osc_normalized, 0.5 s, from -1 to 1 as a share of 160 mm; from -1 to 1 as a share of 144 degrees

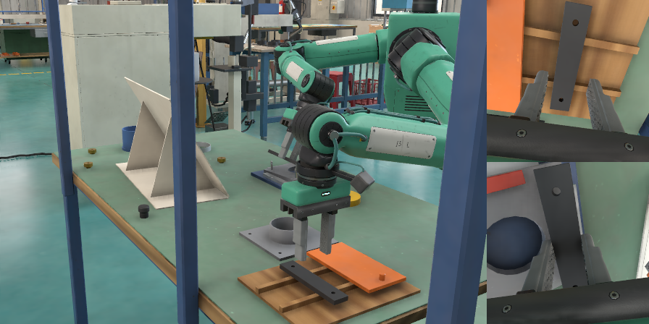R 388 236 853, 32 33 -89, 61 65 46, 29. L 238 828 861, 0 1 -100, 70 72 1, 42. Base. Camera 139 1688 1262, 24 -93 -28, -97 -25 1

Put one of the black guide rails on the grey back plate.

[0.060, 0.067, 0.011, -0.099, 0.093, 0.002, 1.00, 0.000, 0.000, 0.000, 0.000, 0.000, 0.000, 0.23, 0.000, 0.000, 0.000]
